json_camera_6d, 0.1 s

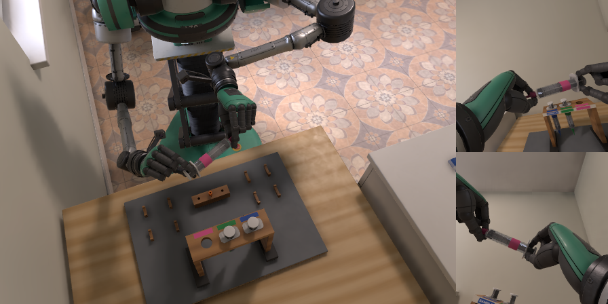R -86 43 807, 87 39 -31, -10 -49 -87, 3, tips 16 35 124, 16 61 125, 7 45 63, -10 43 56, -21 38 54. L 14 -22 844, 8 100 5, -38 -2 92, 0, tips 15 -43 124, 16 -53 125, 7 -44 64, -10 -41 57, -22 -41 51. Base. Camera 1000, -3 -52 -85
{"right": {"position": [-0.086, 0.043, 0.807], "rotation": [0.489, -0.783, 0.385, -0.095, -0.486, -0.868], "gripper": 0.003, "thumb": [0.016, 0.035, 0.124], "index": [0.016, 0.061, 0.125], "middle": [0.007, 0.045, 0.063], "ring": [-0.010, 0.043, 0.056], "little": [-0.021, 0.038, 0.054]}, "left": {"position": [0.014, -0.022, 0.844], "rotation": [-0.921, 0.093, -0.379, -0.383, -0.021, 0.924], "gripper": 0.000, "thumb": [0.015, -0.043, 0.124], "index": [0.016, -0.053, 0.125], "middle": [0.007, -0.044, 0.064], "ring": [-0.010, -0.041, 0.057], "little": [-0.022, -0.041, 0.051]}, "base": [0.000, 0.000, 0.000]}

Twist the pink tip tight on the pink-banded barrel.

{"right": {"position": [-0.086, 0.044, 0.807], "rotation": [0.498, -0.786, 0.367, -0.068, -0.458, -0.886], "gripper": 0.000, "thumb": [0.020, 0.069, 0.107], "index": [0.023, 0.027, 0.107], "middle": [0.006, 0.045, 0.064], "ring": [-0.010, 0.042, 0.056], "little": [-0.020, 0.038, 0.054]}, "left": {"position": [0.014, -0.021, 0.844], "rotation": [-0.958, 0.104, -0.267, -0.240, 0.217, 0.946], "gripper": 0.000, "thumb": [0.017, -0.060, 0.116], "index": [0.019, -0.037, 0.118], "middle": [0.007, -0.045, 0.063], "ring": [-0.010, -0.042, 0.056], "little": [-0.021, -0.041, 0.051]}, "base": [0.000, 0.000, 0.000]}
